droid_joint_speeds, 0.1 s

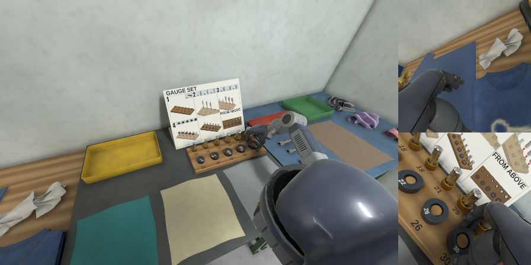R joints 97 58 -68 73 76 -69 -40, 399 -586 38, 1 0 -100, 100 6 1, 44, tips 15 17 124, 23 76 125, 6 76 125, -10 43 56, -22 42 51. L joints 92 64 -48 114 66 -101 12, 372 441 223, 0 0 -100, -98 -21 0, 96, tips 15 12 123, 21 -106 124, 4 -106 125, -13 -107 122, -28 -104 102. Torso joints 571. Base. Head -34 41. Camera 101 -47 600, 62 -42 -66, -56 -83 0

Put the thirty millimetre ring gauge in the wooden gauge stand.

[0.00, 0.00, 0.00, 0.00, 0.00, 0.00, 0.00, 0.51, 0.008, -0.021, 0.000, -0.001, 0.038, 0.001, 0.000, 0.034, 0.001, 0.000, 0.000, 0.000, 0.000, 0.000, 0.000, 0.00, 0.00, 0.00, 0.00, 0.00, 0.00, 0.00, 0.00, 0.000, 0.000, 0.000, 0.000, 0.000, 0.000, 0.000, 0.000, 0.000, 0.000, 0.000, 0.000, 0.000, 0.000, 0.000, 0.000, 0.000, 0.000, 0.00, 0.00, 0.00]
